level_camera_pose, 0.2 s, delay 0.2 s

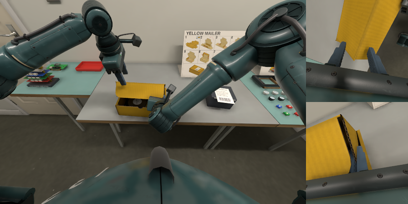R 46 363 384, 11 40 91, 98 9 -16, 3. L -120 254 392, 9 97 24, 1 24 -97, 49. Base. Head 3 46. Camera 1259, 0 72 70, 100 0 0
R512591346511540591598509484003 L470564348509597524501524403049 B500500500 E500500

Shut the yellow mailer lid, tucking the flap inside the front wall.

R511591346511540591598509484004 L479568348502598518487518402049
